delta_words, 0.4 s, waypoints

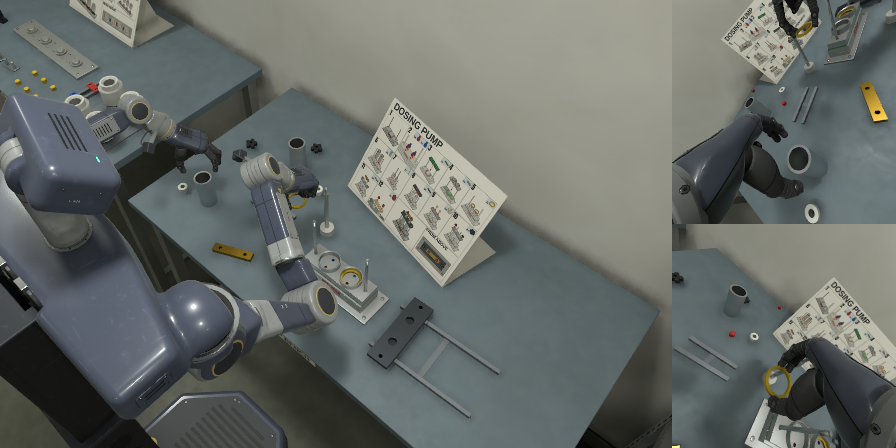R -101 1087 909, 0 100 1, 63 -1 77, 44, tips 15 16 124, 24 75 125, 7 75 125, -10 42 56, -22 41 51. L -376 1126 1054, 0 100 0, -99 0 -14, 70, tips 15 -4 125, 24 -89 126, 6 -89 126, -10 -40 66, -22 -39 59. Base. Camera 2123, 0 79 61, 100 0 0

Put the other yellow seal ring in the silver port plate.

R right 73 up 100 near 108 ccw 4 close 15t501510498i500495500m500495499r500500500l501499500 L near 1 open 1t500500500i500500500m500500500r500500500l501501500 B500500500
